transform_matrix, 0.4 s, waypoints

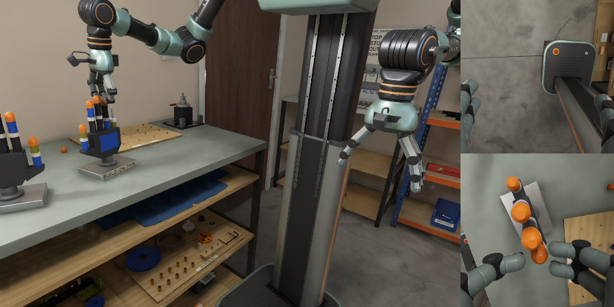R 431 -414 1060, 0 -11 -99, 1 -99 11, 22, tips 0 -20 130, 12 19 130, -12 19 131. L 150 261 998, 0 0 -100, 0 -100 0, 126, tips 0 75 145, 12 -74 147, -12 -74 147. Base. Camera 744 417 1226, -66 -66 -36, -71 70 4
right matrix: 1.000 0.007 -0.003 0.431 0.006 -0.994 -0.105 -0.414 -0.004 0.105 -0.994 1.060; gripper: 0.022; thumb: 0.000 -0.020 0.130; index: 0.012 0.019 0.130; middle: -0.012 0.019 0.131
left matrix: 1.000 0.000 -0.003 0.150 0.000 -1.000 0.001 0.261 -0.003 -0.001 -1.000 0.998; gripper: 0.126; thumb: 0.000 0.075 0.145; index: 0.012 -0.074 0.147; middle: -0.012 -0.074 0.147
base: 0.000 0.000 0.000

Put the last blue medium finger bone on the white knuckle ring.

right matrix: 0.996 0.087 0.006 0.396 0.087 -0.990 -0.107 -0.442 -0.004 0.107 -0.994 1.066; gripper: 0.023; middle: -0.012 0.020 0.130
left matrix: 1.000 0.000 -0.001 0.150 0.000 -1.000 0.001 0.261 -0.001 -0.001 -1.000 0.998
